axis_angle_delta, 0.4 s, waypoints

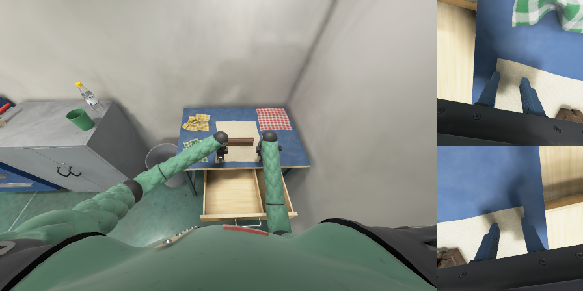R 621 -306 819, 0 0 -100, -100 3 0, 36. L 628 -39 819, 0 1 -100, 100 -4 0, 34. Base. Camera 135 -5 1655, 58 -3 -81, -5 -100 0

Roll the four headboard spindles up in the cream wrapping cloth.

right position: 0.0 0.2 -0.7
left position: 0.0 0.0 -0.6
base: 0.0 0.0 0.0
